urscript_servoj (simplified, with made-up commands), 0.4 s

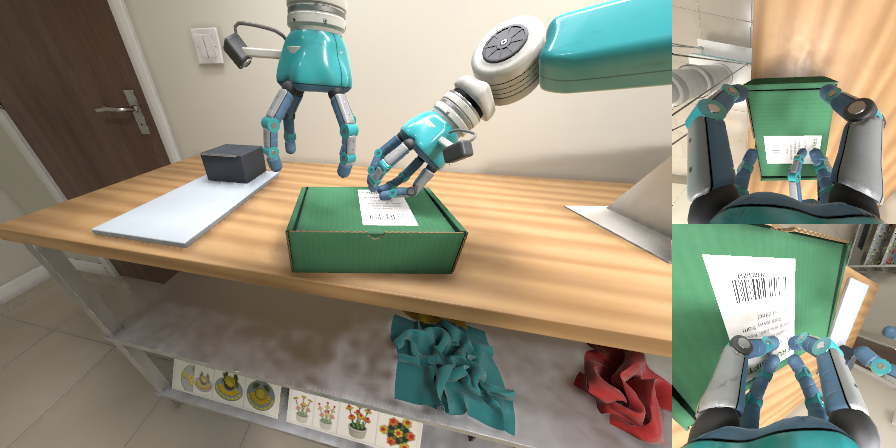R joints 76 29 -74 70 114 -55 -12, 518 20 92, -8 64 -76, 60 64 48, 18, tips 0 -16 123, 15 0 123, 0 16 123, -16 0 123. L joints 83 37 -67 94 88 -98 -53, 455 110 153, -1 7 -100, 58 81 5, 100, tips 0 57 123, 56 0 123, 0 -57 123, -57 0 123. Torso joints 478. Base. Head 12 32. Camera 163 19 233, 83 18 -53, 21 -98 0
right: servoj([1.3304, 0.5106, -1.2836, 1.2154, 1.9889, -0.9684, -0.2054])
right: rq_move(218)
right: set_thumb([0.000, -0.016, 0.123])
right: set_index([0.015, 0.000, 0.123])
right: set_middle([0.000, 0.016, 0.123])
right: set_ring([-0.016, 0.000, 0.123])
left: servoj([1.4500, 0.6437, -1.1741, 1.6362, 1.5434, -1.7123, -0.9248])
left: rq_move(53)
left: set_thumb([0.000, 0.057, 0.123])
left: set_index([0.056, 0.000, 0.123])
left: set_middle([0.000, -0.057, 0.123])
left: set_ring([-0.057, 0.000, 0.123])
set_torso([0.478])
set_base([0.000, 0.000, 0.0000])
set_head([0.2081, 0.5536])

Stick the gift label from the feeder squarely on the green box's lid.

right: servoj([1.3795, 0.5736, -1.2984, 1.2681, 2.0149, -0.9854, -0.2051])
right: rq_move(219)
right: set_thumb([0.000, -0.015, 0.123])
left: servoj([1.4500, 0.6435, -1.1739, 1.6371, 1.5438, -1.7126, -0.9237])
left: set_thumb([0.000, 0.056, 0.123])
left: set_index([0.057, 0.000, 0.123])
left: set_ring([-0.056, 0.000, 0.123])
